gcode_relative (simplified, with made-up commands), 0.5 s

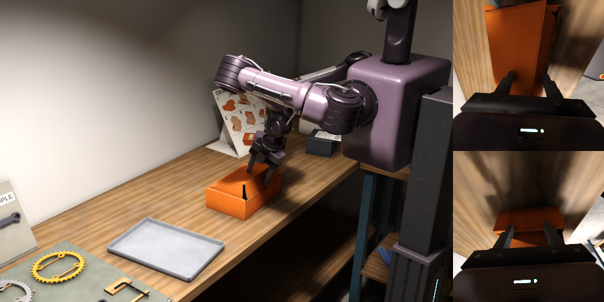R 529 -37 935, -7 38 -92, -98 -18 0, 64. L 455 84 964, 34 7 -94, -92 -17 -34, 61. Base. Camera -602 1311 1770, 64 -65 -41, -71 -70 1

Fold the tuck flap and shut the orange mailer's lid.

T1 G91 G1 X0.0 Y-0.2 Z0.0 A0.0 B0.0 C0.0 S65.0
T2 G91 G1 X-22.6 Y-4.0 Z-22.0 A0.0 B0.0 C0.0 S60.0
